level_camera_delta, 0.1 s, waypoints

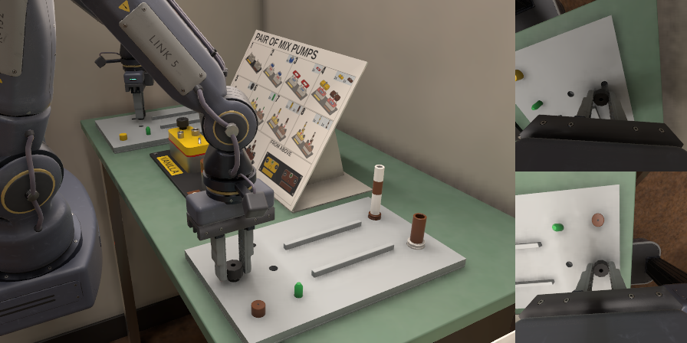R -40 418 574, 0 100 0, -88 0 -47, 27. L -330 418 1294, 0 100 0, -10 0 100, 26. Base. Camera 439, 0 42 91, 100 1 0

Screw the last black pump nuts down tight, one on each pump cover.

R501486503500493500473 L507475491500485500474 B500501500
